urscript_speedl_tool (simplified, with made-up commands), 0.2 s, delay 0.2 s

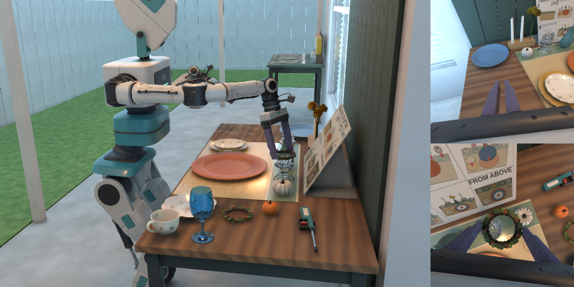R 245 543 1556, 22 96 -18, -63 0 -77, 105. L 76 493 2278, 78 57 -26, -31 0 -95, 13. Base. Camera 679, -1 31 95, 100 3 0

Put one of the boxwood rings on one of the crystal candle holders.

right: speedl(in_tool([-0.006, -0.025, -0.006, 0.05, 0.00, -0.07]), a=5)
right: rq_move(57)
left: speedl(in_tool([0.000, 0.000, 0.000, 0.00, 0.00, 0.00]), a=5)
left: rq_move(230)
set_base([0.000, 0.000, 0.00])
